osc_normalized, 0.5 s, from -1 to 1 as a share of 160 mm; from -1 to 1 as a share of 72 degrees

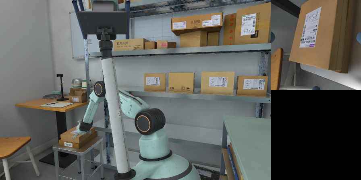R 733 126 622, 87 -11 -48, -49 -5 -87, 140, tips 0 -78 147, 67 39 147, -67 39 147. Base. Camera -628 522 1169, 80 -57 -15, -58 -81 -2

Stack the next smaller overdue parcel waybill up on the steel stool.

[-0.169, -0.437, 0.733, -0.214, 0.102, 0.192, -0.98, 0.000, 0.000, 0.000, 0.000, 0.000, 0.000, 0.000, 0.000, 0.000, 0.000, 0.000, 0.000]
